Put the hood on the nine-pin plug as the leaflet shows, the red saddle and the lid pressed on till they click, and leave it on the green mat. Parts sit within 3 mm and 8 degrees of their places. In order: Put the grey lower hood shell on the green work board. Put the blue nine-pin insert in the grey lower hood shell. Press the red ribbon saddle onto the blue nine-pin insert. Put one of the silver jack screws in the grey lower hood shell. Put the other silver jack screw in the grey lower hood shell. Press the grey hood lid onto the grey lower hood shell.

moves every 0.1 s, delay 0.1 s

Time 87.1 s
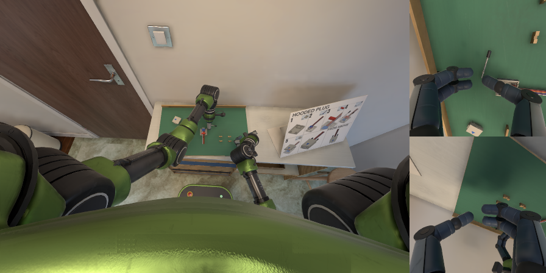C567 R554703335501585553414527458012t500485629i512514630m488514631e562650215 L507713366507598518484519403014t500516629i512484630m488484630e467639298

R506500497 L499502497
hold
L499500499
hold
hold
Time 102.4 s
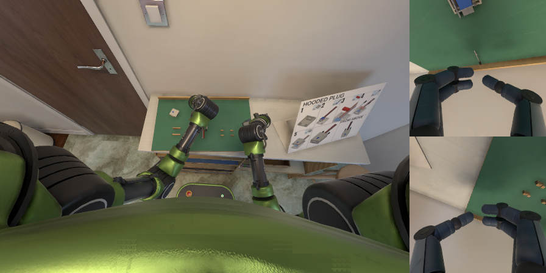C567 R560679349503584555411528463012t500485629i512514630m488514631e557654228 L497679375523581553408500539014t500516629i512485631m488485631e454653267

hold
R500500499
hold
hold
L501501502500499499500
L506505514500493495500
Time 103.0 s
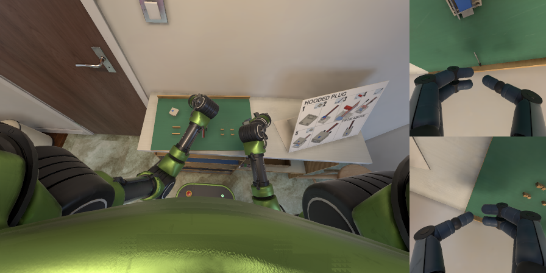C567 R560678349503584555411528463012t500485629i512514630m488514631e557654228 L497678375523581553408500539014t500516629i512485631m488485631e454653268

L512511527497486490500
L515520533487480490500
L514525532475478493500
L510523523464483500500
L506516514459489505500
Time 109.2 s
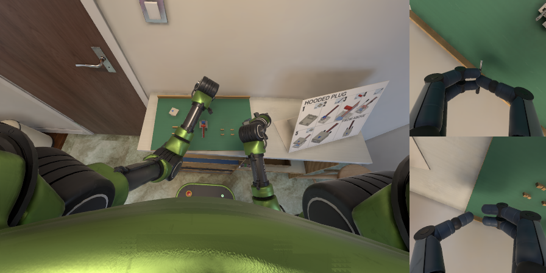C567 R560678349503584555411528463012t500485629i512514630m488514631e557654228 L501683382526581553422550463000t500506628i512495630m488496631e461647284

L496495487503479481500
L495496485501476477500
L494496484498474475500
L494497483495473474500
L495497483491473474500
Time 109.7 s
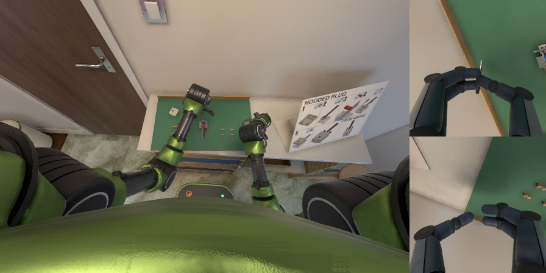C567 R560678349503584555411528463012t500485629i512514630m488514631e557654228 L499681376529571565457570443000t500506628i512495630m488496631e455651275

L495497483489473473500
L495498483488473474500
L494499483488473474500
L494500483488473474500
L495500483489473474500
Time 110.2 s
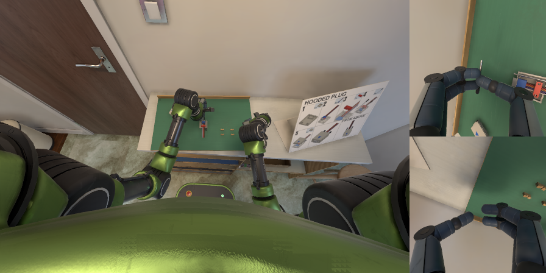C567 R560678349503584555411528463012t500485629i512514630m488514631e557654228 L497680369529570565512565425000t500506628i512495630m488496631e450653268

L495501484488473474500
L495502483487474474500
L494503484485474476500
L495503484483474478500
L496503486482476481500
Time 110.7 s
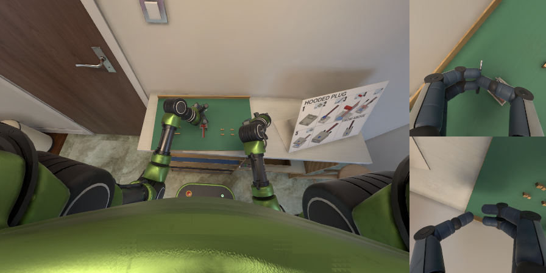C567 R560678349503584555411528463012t500485629i512514630m488514631e557654229 L495681362529572563562536431000t500506628i512495630m488496631e446655259

L496504487482478484500
L496503489483481488500
L497504490484483491500
L498504492484485493500
L498504492485486495500
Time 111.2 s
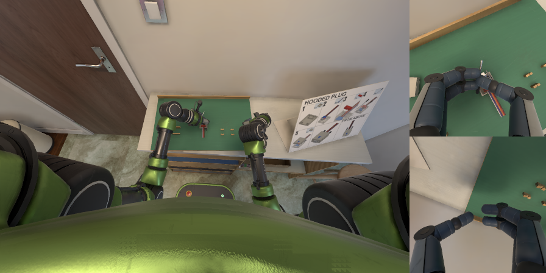C567 R560678349504584555411528463012t500485629i512514630m488514631e557654229 L493683357527581552586505449000t500506628i512495630m488496631e445655255

L498503493485487496500
L498504494486488497500
L498504495486489498500
L498504495487490499500
L499504496487490499500
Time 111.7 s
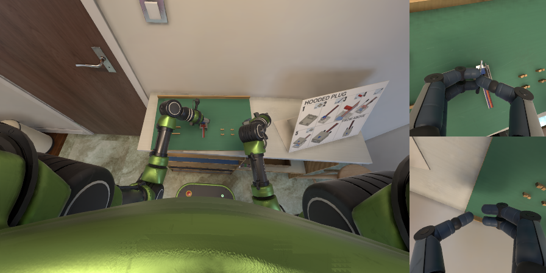C567 R560678349504584555411528463012t500485629i512514630m488514631e557654229 L492686354523590537594490466000t500506628i512495630m488496631e445655257

L499504496487491500500
L499505497487491500500
L499505497487491501500
L499505498488492502500
L500505498488492502500
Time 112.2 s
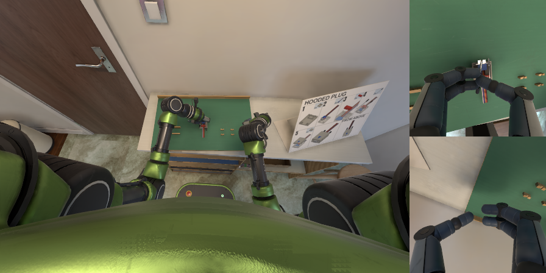C567 R560678349504584555411528463012t500485629i512514630m488514631e557654229 L492688353519596522597485482000t500506628i512495630m488496631e446655261

L500505498488493502500
L500505499489493502500
L500505499490494502500
L500504499491495502500
L500503499493496502500
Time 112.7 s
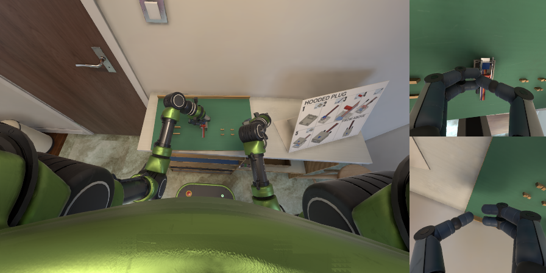C567 R560678349504584555411528463012t500485629i512514630m488514631e557654228 L492691352514599507599486495000t500506628i512495630m488496631e447654266

L500502499495498502500
L500501500497499501500
hold
hold
hold
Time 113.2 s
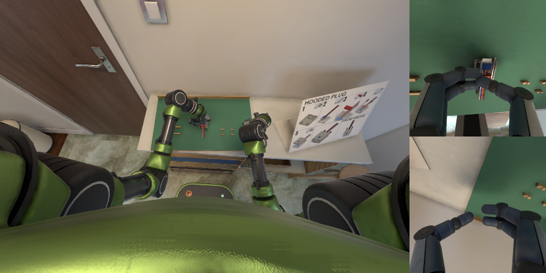C567 R560678349504584555411528463012t500485629i512514630m488514631e557654228 L492692352512599501599488498000t500506628i512495630m488496631e448653269

L499504498499499500500
L499508497
L499510497498499500500
L499509498
L499506499
L499504499
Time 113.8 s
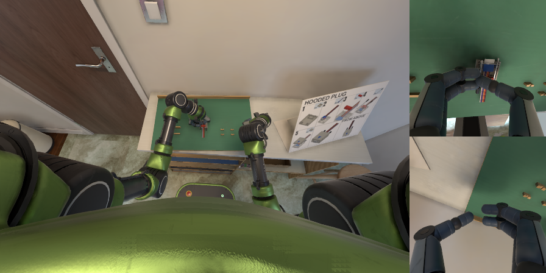C567 R560678349504584555411528463012t500485629i512514630m488514631e557654228 L491695352512599500599488499000t500506628i512495630m488496631e448653269

hold
L500502499
hold
hold
L500499500
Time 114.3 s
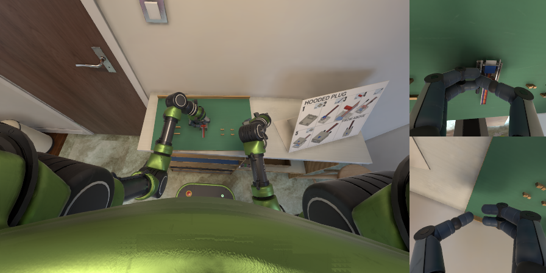C567 R560678349504584555411528463012t500485629i512514630m488514631e557654229 L491696352512599499599488500000t500506628i512495630m488496631e448653268

Lt500497499
hold
L500499499
Li500503498
hold
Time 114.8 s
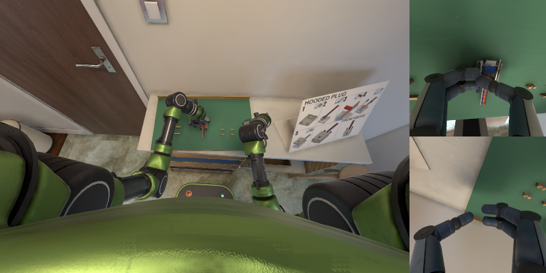C567 R560678349504584555411528463012t500485629i512514630m488514631e557654228 L491696352512599499599488500000t500505628i512496630m488496630e448653269

hold
hold
L499498499t500500499i500500499m500500499
L499497499t500506501i500494500m500494500
L500496499t500510502i500490501m500490501
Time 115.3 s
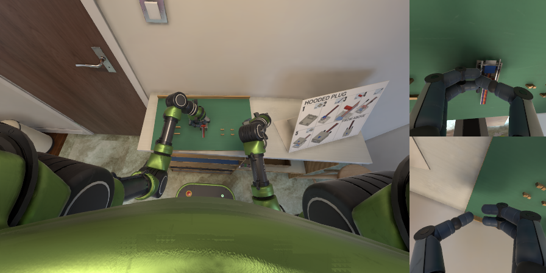C567 R560678349504584555411528463012t500485629i512514630m488514631e557654228 L491695352512599499599488499000t500505628i512496630m488496630e448653268

L500496499t500510502i500491501m500491501
L500494499
L500491499t500502500
L499487500502499499500t500503500i500496500m500496500
L496482500512495497500t500511500i500488500m500488500
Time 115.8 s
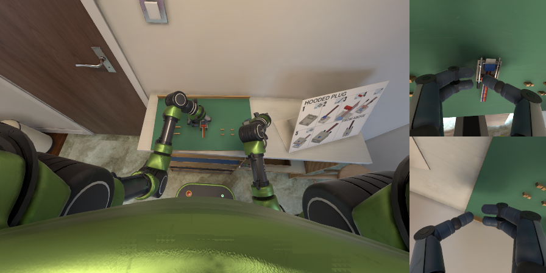C567 R560678349504584555411528463012t500485629i512514630m488514631e557654228 L491693351512599499599488500013t500516630i512486631m488486631e448653269

L490477501525489493500t500519503i500481503m500481503
L479474506535479489500t500516503i500484503m500484503
L466474512538470486500m500490502
L451479521529460484500
L440486529516452483500
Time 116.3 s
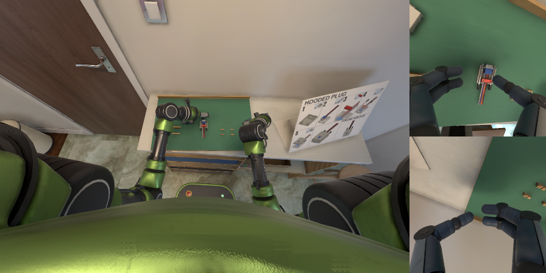C567 R560678349503584555411528463012t500485629i512514630m488514631e557654228 L486684355519591536596475514050t500534633i512467634m488467634e443655249

L437495533500451483500
L441503533487454486500
L450512531472460492500
L459518527461467497500
L471519520460475501500
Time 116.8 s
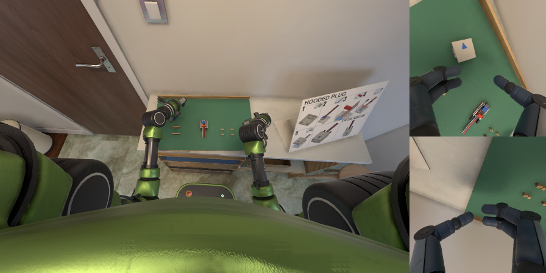C567 R560678349503584555411528463012t500485629i512514630m488514631e557654229 L461683368508590543561461569052t500535633i512466634m488466634e444655247

L482517512466483502500
L492511505478491502500
hold
L499500499
hold
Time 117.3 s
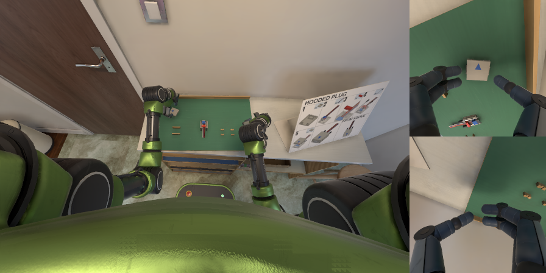C567 R560678349504584555411528463012t500485629i512514630m488514631e557654228 L453690372501600502541498591052t500535633i512466634m488466634e444653270

hold
hold
hold
hold
L501499499
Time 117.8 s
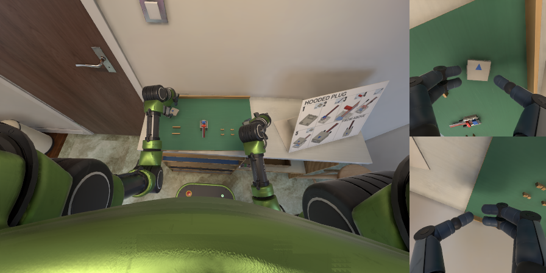C567 R560678349504584555411528463012t500485629i512514630m488514631e557654228 L453690372501600502541498591052t500535633i512466634m488466634e444653271

hold
hold
hold
L500507500
L500514500
L500518500500500501500
